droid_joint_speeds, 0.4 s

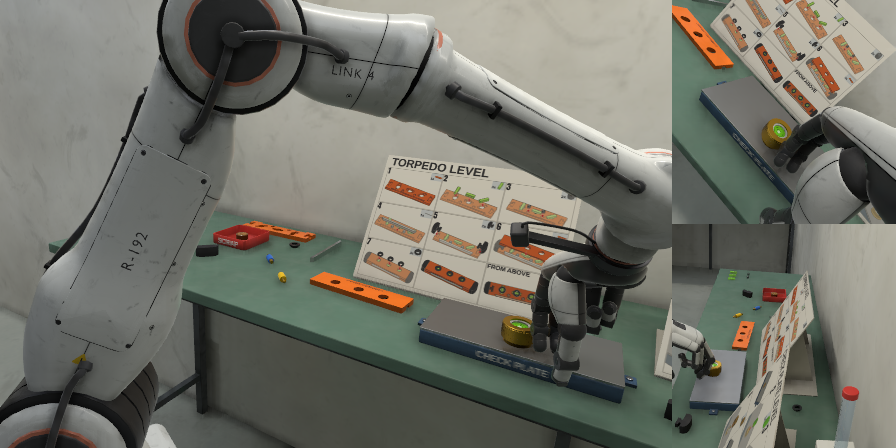R joints 29 17 95 22 69 -105, 626 -159 864, 1 -1 -100, 78 62 0, 58, tips 21 25 177, 34 103 178, 9 107 178, -14 57 94, -31 56 84. Torso joints 324. Base. Camera 14 -413 1205, 60 75 -28, 79 -62 5

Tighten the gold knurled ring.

[-0.21, 0.28, -0.40, -0.05, -0.04, 0.28, 0.56, 0.000, 0.000, 0.000, -0.001, 0.002, 0.001, 0.000, 0.000, 0.000, 0.000, 0.000, 0.000, 0.000, 0.000, 0.000, 0.000, 0.000, 0.000, 0.000]
